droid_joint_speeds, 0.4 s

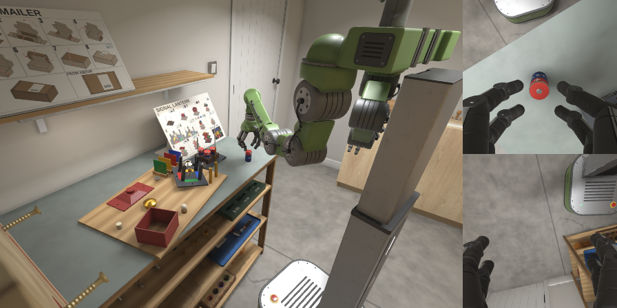R joints 73 -60 94 76 123 144 -40, 164 -464 89, 0 0 -100, 0 100 0, 126, tips 18 -74 147, 18 74 147, -18 74 147, -18 -74 147. L joints -24 10 51 53 118 150 36, 529 -2 88, 0 0 -100, 27 96 0, 43, tips 18 29 147, 18 -29 147, -18 -29 147, -18 29 147. Torso joints 741. Base. Camera -237 794 635, 66 -58 -48, -65 -76 3

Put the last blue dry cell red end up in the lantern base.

[0.00, 0.00, 0.00, 0.00, 0.00, 0.00, 0.00, 0.00, 0.000, 0.000, 0.000, 0.000, 0.000, 0.000, 0.000, 0.000, 0.000, 0.000, 0.000, 0.000, 0.00, 0.00, -0.07, 0.06, 0.06, -0.06, 0.05, 0.72, 0.000, -0.011, -0.003, 0.000, 0.011, -0.003, 0.000, 0.010, 0.000, 0.000, -0.009, 0.000, 0.000, 0.000, 0.000, 0.000]
